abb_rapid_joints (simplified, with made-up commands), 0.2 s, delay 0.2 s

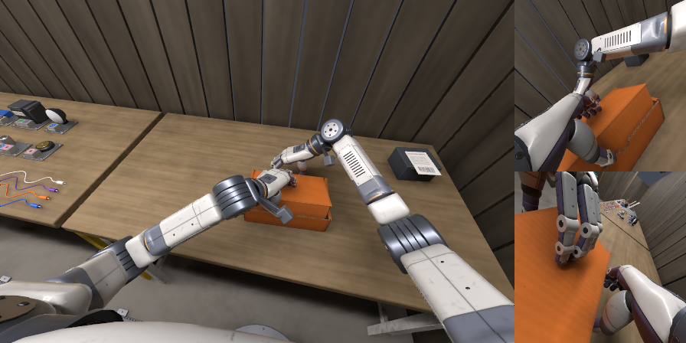R joints 52 9 -38 61 73 -84 -59, 606 -13 48, -7 7 -99, 2 100 7, 70, tips 15 6 124, 20 92 125, 4 91 125, -13 90 121, -28 95 107. L joints 27 25 -48 127 14 -73 42, 474 -7 108, 20 -28 -94, -88 37 -30, 79, tips 13 1 125, 21 -93 126, 4 -93 125, -13 -94 122, -27 -95 107. Torso joints 681. Base. Camera 128 13 591, 66 11 -74, 17 -99 0
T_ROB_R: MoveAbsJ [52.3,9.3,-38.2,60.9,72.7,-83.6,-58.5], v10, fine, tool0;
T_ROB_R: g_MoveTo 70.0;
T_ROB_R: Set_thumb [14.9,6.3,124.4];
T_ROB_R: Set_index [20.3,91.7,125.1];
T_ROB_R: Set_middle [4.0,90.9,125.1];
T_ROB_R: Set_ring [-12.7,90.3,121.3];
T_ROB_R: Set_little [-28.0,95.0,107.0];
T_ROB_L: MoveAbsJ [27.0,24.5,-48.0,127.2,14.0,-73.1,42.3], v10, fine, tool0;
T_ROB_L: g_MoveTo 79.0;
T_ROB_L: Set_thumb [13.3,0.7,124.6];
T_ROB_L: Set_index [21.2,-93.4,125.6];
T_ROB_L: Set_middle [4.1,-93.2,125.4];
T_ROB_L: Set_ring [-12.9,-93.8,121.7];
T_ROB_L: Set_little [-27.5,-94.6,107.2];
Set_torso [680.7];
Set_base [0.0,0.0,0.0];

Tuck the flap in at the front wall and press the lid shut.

T_ROB_R: MoveAbsJ [55.4,9.3,-37.4,60.1,73.6,-86.1,-57.6], v200, fine, tool0;
T_ROB_R: g_MoveTo 41.5;
T_ROB_R: Set_thumb [14.9,17.3,124.3];
T_ROB_R: Set_index [21.1,75.0,125.2];
T_ROB_R: Set_middle [4.0,74.7,125.1];
T_ROB_R: Set_ring [-12.7,74.3,121.3];
T_ROB_R: Set_little [-27.2,75.8,109.0];
T_ROB_L: MoveAbsJ [31.4,18.9,-52.0,125.5,10.9,-89.3,44.0], v150, fine, tool0;
T_ROB_L: g_MoveTo 79.5;
T_ROB_L: Set_thumb [14.1,0.2,124.6];
T_ROB_L: Set_index [21.1,-93.6,125.5];
T_ROB_L: Set_middle [4.1,-93.5,125.4];
T_ROB_L: Set_ring [-12.8,-94.1,121.7];
T_ROB_L: Set_little [-27.6,-95.1,107.2];
Set_base [0.0,-0.1,0.0];
